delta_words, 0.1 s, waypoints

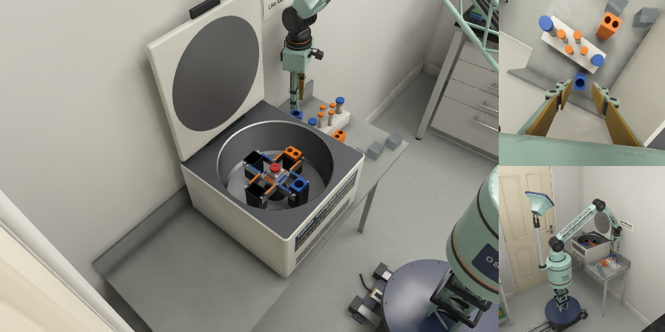R 123 987 1155, 1 100 -2, -36 -2 -93, 54. Base. Camera 1167, -5 77 64, 100 6 0

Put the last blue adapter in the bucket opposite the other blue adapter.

R left 1 down 15 away 5 tipaway 1 tipleft 1
